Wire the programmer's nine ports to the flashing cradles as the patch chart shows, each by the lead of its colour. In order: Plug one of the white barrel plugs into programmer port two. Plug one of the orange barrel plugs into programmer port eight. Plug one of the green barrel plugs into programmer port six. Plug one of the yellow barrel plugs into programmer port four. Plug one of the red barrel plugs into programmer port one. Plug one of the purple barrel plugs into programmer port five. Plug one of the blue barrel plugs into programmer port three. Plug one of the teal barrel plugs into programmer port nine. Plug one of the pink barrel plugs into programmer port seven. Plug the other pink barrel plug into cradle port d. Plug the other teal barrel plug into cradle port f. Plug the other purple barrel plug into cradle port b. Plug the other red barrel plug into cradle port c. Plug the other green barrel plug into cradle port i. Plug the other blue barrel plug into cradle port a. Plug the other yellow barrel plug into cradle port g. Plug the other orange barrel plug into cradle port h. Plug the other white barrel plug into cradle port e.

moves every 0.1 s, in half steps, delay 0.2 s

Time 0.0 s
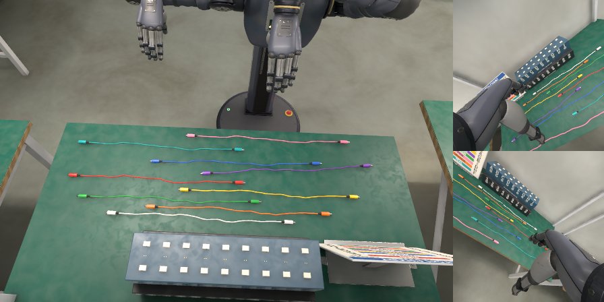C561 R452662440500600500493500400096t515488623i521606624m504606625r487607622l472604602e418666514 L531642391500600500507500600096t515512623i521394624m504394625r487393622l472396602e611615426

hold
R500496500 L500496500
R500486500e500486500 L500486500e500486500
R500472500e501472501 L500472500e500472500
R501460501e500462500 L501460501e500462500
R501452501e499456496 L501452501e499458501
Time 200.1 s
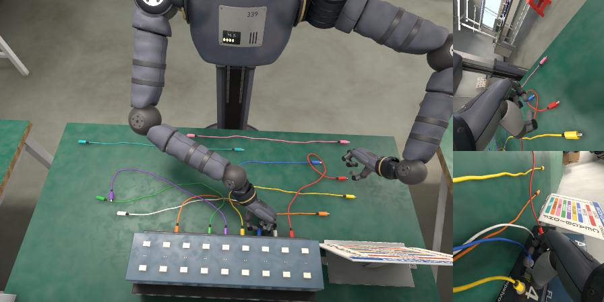C561 R529735309490575435600509495002t520535607i519558608m506545563r490544556l477542551e442680378 L605724359459591494516500401010t518471606i518435608m506457574r490459565l478461559e641630395

R489500485
R488500484
R489500483
R489500483
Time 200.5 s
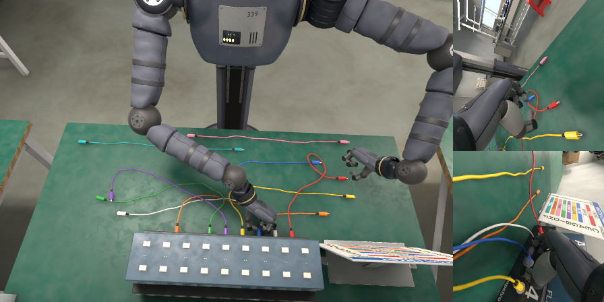C561 R529735308491576435600508495002t520535607i518558607m506545563r490543556l477542551e442679378 L605724359459591493516500401010t518471606i518435608m506457574r490459565l478461559e641630395

R489500483
R490500480
R488500478t499522485
R488502478
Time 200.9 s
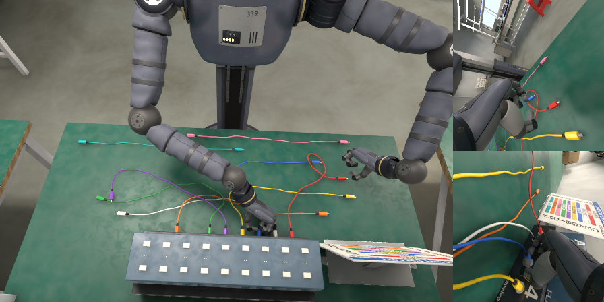C561 R529735308491576435600508495002t521535607i518558607m506545563r490544556l477542551e443679378 L605724359459591493516500401010t518471606i518435608m506457574r490459565l478461559e641630395

R488502478
R489502483
R489500483
hold
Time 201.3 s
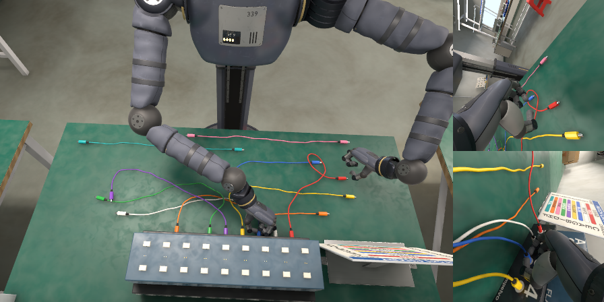C561 R529735307491576435600508495002t521535606i518558607m506545563r490544556l477542551e443678377 L605724359459591493516500401010t518471606i518435608m506457574r490459565l478461559e641630395

R489500488
R492500494
R493500495
hold
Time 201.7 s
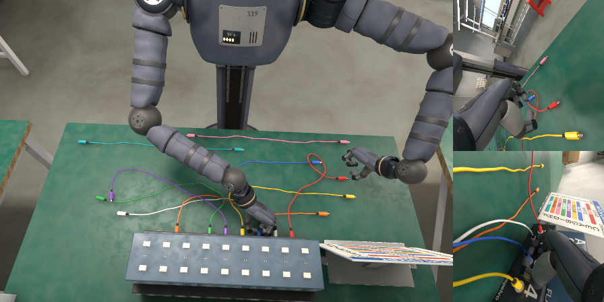C561 R529735307491575435600508495001t521535606i518558607m506545563r490544556l477542551e443678377 L605724359459591493516500401010t518471606i518435608m506457574r490459565l478461559e641630395

hold
R494500497t499517489i504484490
R497500500t499506497i501494497
R499500501t500499500i500501500
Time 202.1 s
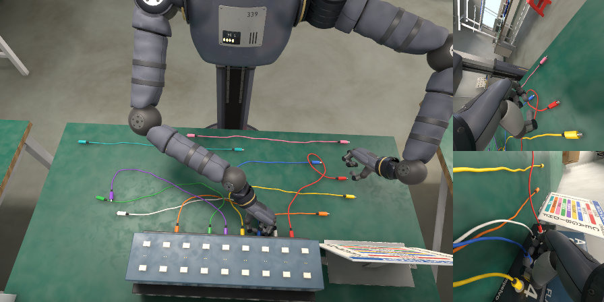C561 R529735307490575435600508495001t521535607i518558607m506545563r490544556l477542551e443679377 L605724359459591494516500401010t518471606i518435608m506457574r490459565l478461559e641630394

R499500501500500500500t500498500i500502500
Rt501496500i500503500
R500500503t500495500i499504500
R500492506t498496500i499504500m500499505r500498503l500499501
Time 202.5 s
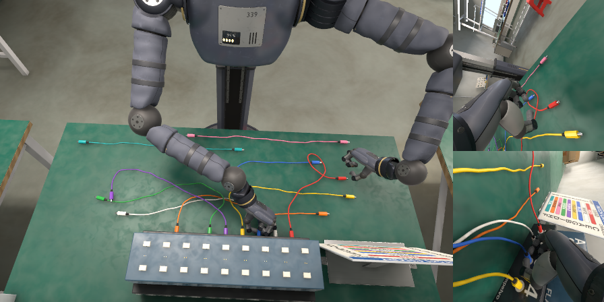C561 R529735307490575435599509495004t521534607i518560608m506545563r490544556l477542551e443679378 L605724359459591494516500401010t518471606i518435608m506457574r490459565l478461559e641630394

R498484510t497498500m500498507r500499503l501499503
R492474518m500498507r500499505l501498504
R485466528t498500500m500500506r500499503l501498506
R467464541m500500505r500497504
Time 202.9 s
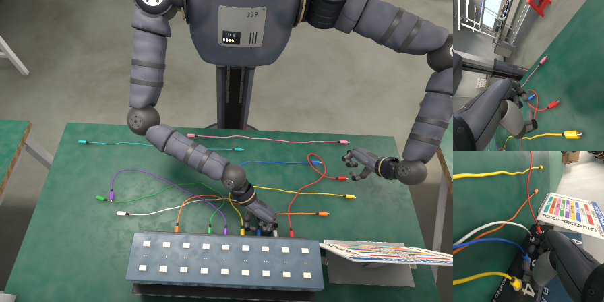C561 R528732308490575435599509495009t519529607i518564608m506543568r490542558l478541553e442679378 L605724359459591494516500401010t518471606i518435608m506457574r490459565l478461559e641630394

R447466549r500498504l500500503
R427472553500504500500r500499504l501500502
R415480556500510500500
R408488554500516500500
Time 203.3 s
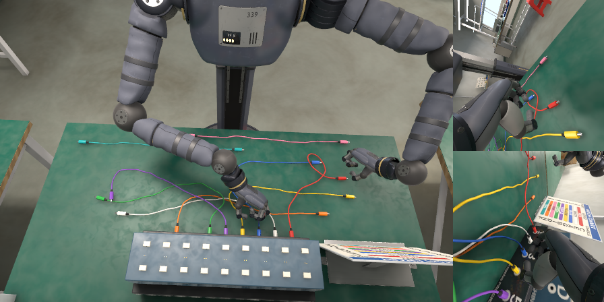C561 R520725317490575435600508495009t518530607i518564608m506543574r490540564l478540558e431679381 L605724359459591494516500401010t518471606i518435608m506457574r490459565l478461559e641630395

R406490551497522500500
R406494551497526500500l500500501
R406496548499526501500
R405498547499528501500
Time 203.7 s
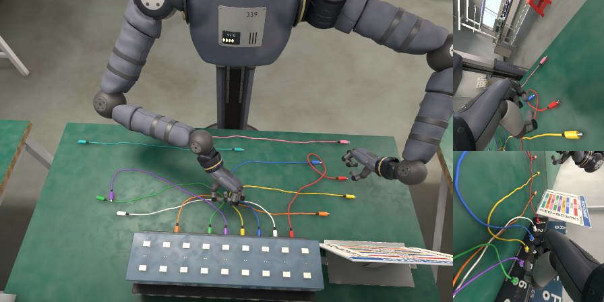C561 R500722329482574436598508482009t518530607i518564608m506543574r490540565l479539559e414679394 L605724359459591494516500401010t518471606i518435608m506457574r490459565l478461559e641630395

R405498547499528501500e442482567
R405498547497530500500e445476567
R405498547497530500500
R405500547499530501500
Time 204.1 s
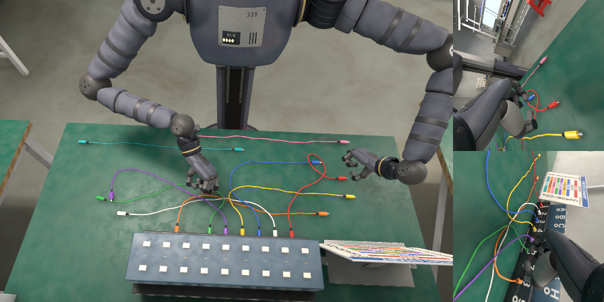C561 R479721339470574440592507462009t518530607i518564608m506543574r490540566l478539560e401677409 L605724359459591494516500401010t518471606i518435608m506457574r490459565l478461559e641630395

R405500547499532501500
R406500546497534500500
R406502546497532500500
R405502547499532501500
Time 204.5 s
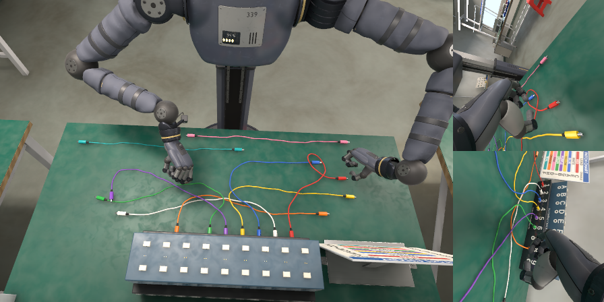C561 R457721349457573447581506442009t518530607i518564608m506543574r490540566l478539560e390670424 L605724359459591494516500401010t518471606i518435608m506457574r490459565l478461559e641630395

R403502545499534501500
R403502545499534501500
R406502546497532500500
R406502546497532500500
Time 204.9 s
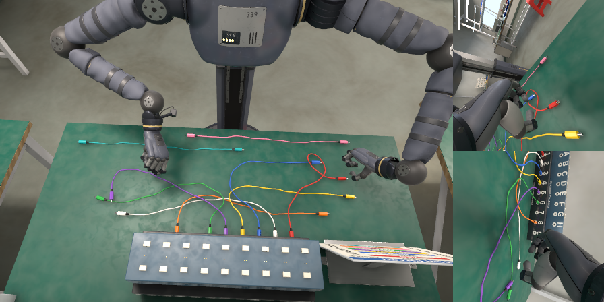C561 R436721359445573458565505424009t518530607i518564608m506543574r490540566l478539560e382658435 L605724359459591494516500401010t518471606i518435608m506457574r490459565l478461559e641630395

R405504547499534501500
R403504545499534501500
R405504547497532500500
R405506547497530500500
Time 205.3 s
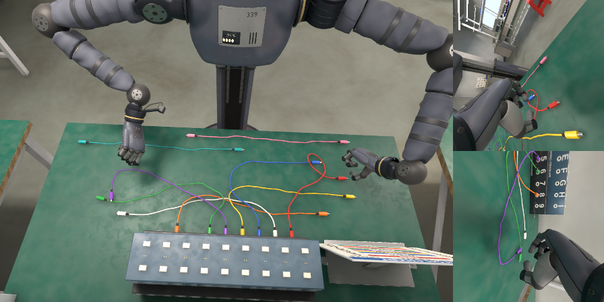C561 R415722370437572471545503411009t518530607i518564608m506543574r490540566l478539560e376643439 L605724359459591494516500401010t518471606i518435608m506457574r490459565l478461559e641630395

R403506548499530501500
R404508550500530500500
R406508548500530500500
R406508548499528501500
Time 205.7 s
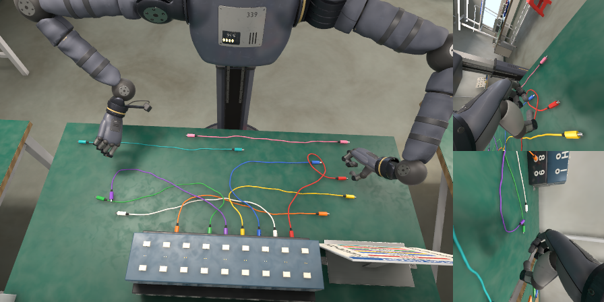C561 R394723380432572485524502403009t518530607i518564608m506543574r490540566l478539560e374628437 L605724359459591494516500401010t518471606i518435608m506457574r490459565l478461559e641630395

R406508548499526501500
R415508546500522500500
R428508539500518500500
R446506530500514500500
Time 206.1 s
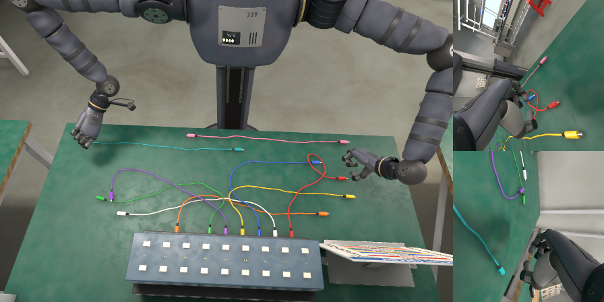C561 R374725391431572498504501400009t518530607i518564608m506543574r490540566l478539560e374618434 L605724359459591494516500401010t518471606i518435608m506457574r490459565l478461559e641630395

R462504521500510500500
R481502512
hold
R500500500
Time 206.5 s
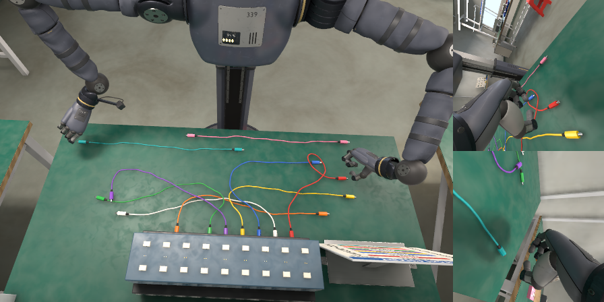C561 R363726397431572504495500400009t518530607i518564608m506543574r490540566l478539560e374615432 L605724359459591494516500401010t518471606i518435608m506457574r490459565l478461559e641630395

hold
R501502499
R510514499
R517530498
R518544499499498501500
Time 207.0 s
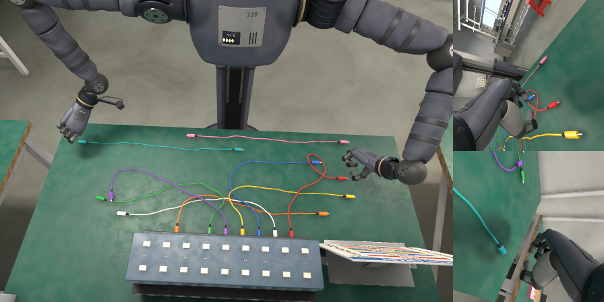C561 R363727397431572504495500400009t518530607i518564608m506543574r490540566l478539560e374615433 L605724359459591494516500401010t518471606i518435608m506457574r490459565l478461559e641630395

R516548499
R511544500
R507536499
R504532499
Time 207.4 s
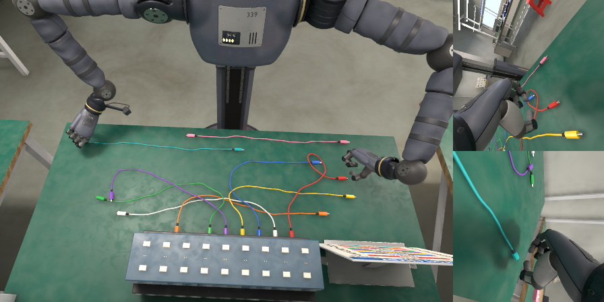C561 R367736397430572503496500400009t518530607i518564608m506543574r490540566l478539560e374625437 L605724359459591494516500401010t518471606i518435608m506457574r490459565l478461559e641630395

R503528500
R500522500
R500516500
R500510500
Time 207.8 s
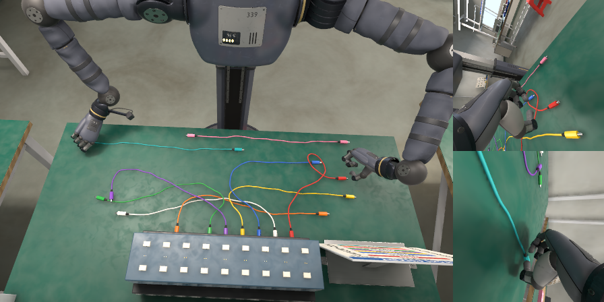C561 R367743397430572503496500400009t518530607i518564608m506543574r490540566l478539560e374633440 L605724359459591494516500401010t518471606i518435608m506457574r490459565l478461559e641630395

hold
hold
hold
R500506500t501505500i501495500
R501510501
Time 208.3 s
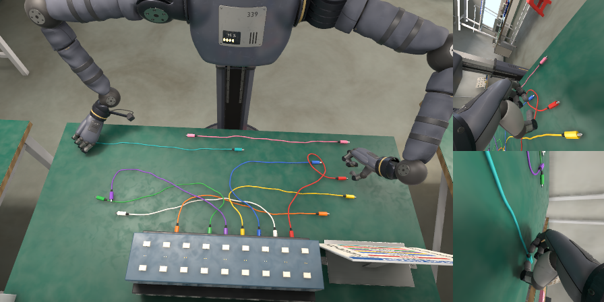C561 R367744397430572503496500400009t517530606i518564608m506543574r490540566l478539560e375635440 L605724359459591494516500401010t518471606i518435608m506457574r490459565l478461559e641630395

R501514501
Ri501495500
R503516506
Rt501502500
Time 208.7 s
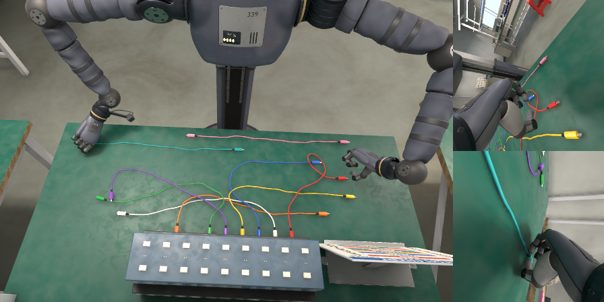C561 R367744396430571502496499400003t517534606i518561607m506543574r490540566l478539560e375636440 L605724359459591494516500401010t518471606i518435608m506457574r490459565l478461559e641630395

R502518509t501497501i501496501
hold
R502520509t501502499i500496499l500500499
Rt502512494i502489494m500500498r500501498l500500498
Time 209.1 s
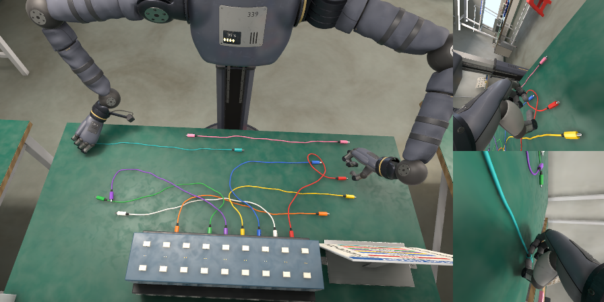C561 R367744395430571502496498400003t517534606i518560607m506543574r490540566l478539560e375636441 L606724359459591494516500401010t518471606i518435608m506457574r490459565l478461559e641630395

Rt503520489i504483489m500500497r500500497l501500497
R504518510t503520488i504481488m500500497r500500497
Rm500500497r500500497l501501497
Rm500500497r500500497
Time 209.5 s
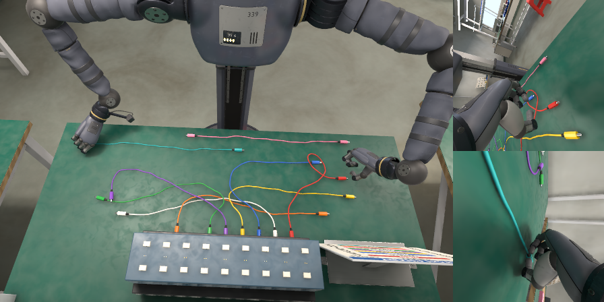C561 R367744395430571502496498400001t517535605i518560606m506543572r490540563l479540557e375636441 L606724359459591494516500401010t518471606i518435608m506457574r490459565l478461559e641630395

Ri504480488m500500497l500500498
Rm500500497r500501497l500500498
hold
R499504501501500499500m500500497r500501497l500501498
R501510507
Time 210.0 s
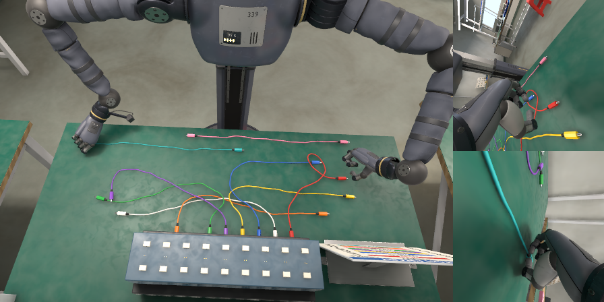C561 R367744395430571502496498400001t517536605i518560607m507543567r490540559l479540554e375636441 L606724359459591494516500401010t518471606i518435608m506457574r490459565l478461559e641630395

R504510510504500499500
R504504510t504520487m500501498r500501499l500501498
R504492507
R504476502
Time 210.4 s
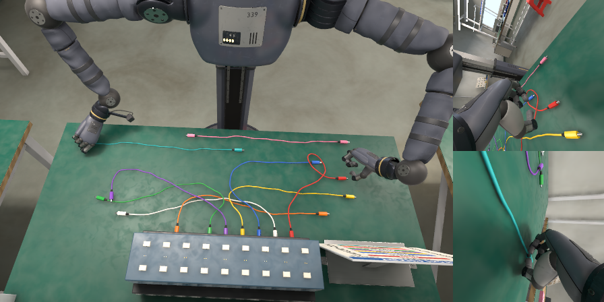C561 R367744396430572502496499400001t517536606i519559607m507543565r490541557l478541552e375636440 L605724359459591494516500401010t518471606i518435608m506457574r490459565l478461559e641630395

R512454489500494500500t502519488i503482488m500501499r499501499
R527440476500486500500t501515491i502486491m500501498
R543438464500478500500t501510494i501490494r500501498l500501499
R556446451500470500500t501508495i500491495r500501499l500500499
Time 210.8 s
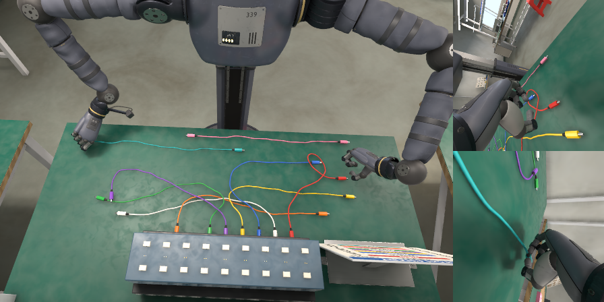C561 R369737395431572501499500400001t518536606i519559608m507545563r490542556l478542551e374630438 L605724359459591494516500401010t518471606i518435608m506457574r490459565l478461559e641630395

R562460446500464500500t502510494i500489493
R563472445500462500500t502509495i502491495m500500501l501500501
R562480446500462500500t502512494i502490494l501500501
R560484447499462499500t502514492i503488492
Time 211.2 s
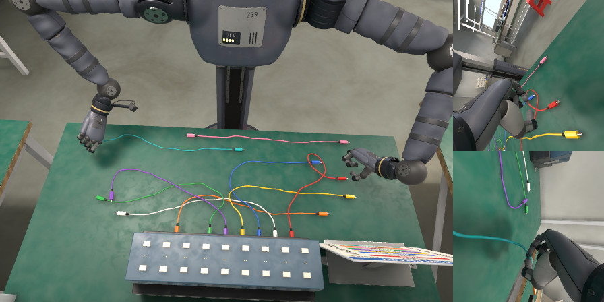C561 R382727384432572485522500402002t517535606i518559607m507545561r490543555l478542550e373621435 L605724359459591494516500401010t518471606i518435608m506457574r490459565l478461559e641630395

R560488447499462499500t502516491i503486491
R560492450501462499500t502517489i502484489
R557494450501462499500t503518488i500482487
R557494450499462499500t504520487i503480486
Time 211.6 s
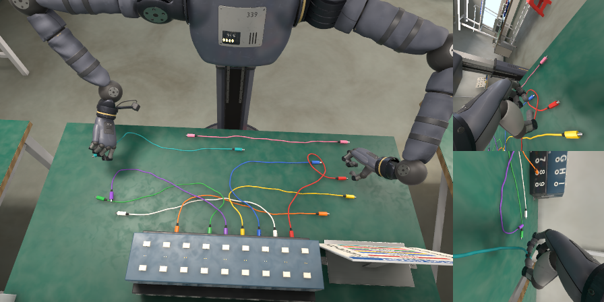C561 R395723372439572467548500412001t517536605i521559608m507545562r490543555l478542550e373622435 L605724359459591494516500401010t518471606i518435608m506457574r490459565l478461559e641630395

R556496451499462499500i504481487
R556498451500462497500
R557498450500462497500
R557500450500462500500
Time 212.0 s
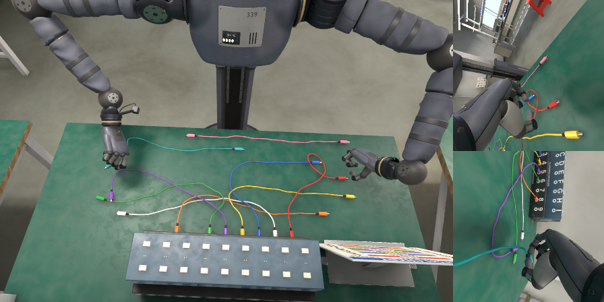C561 R408722361451572451571500429002t517535606i519559608m507545562r490543555l478542550e374626436 L605724359459591494516500401010t518471606i518435608m506457574r490459565l478461559e641630395

R559502452500462500500
R560502450501462499500
R557502450500464497500
R554502453499468499500
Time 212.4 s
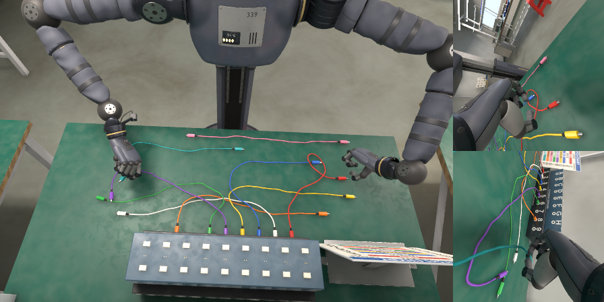C561 R421723350467573440588500452002t517535606i519559608m507545562r490543555l478542550e374635436 L605724359459591494516500401010t518471606i518435608m506457574r490459565l478461559e641630395

R550504457500470500500
R550504457500472500500e509518445
R547502457499474499500
R550504460500476497500t504520487
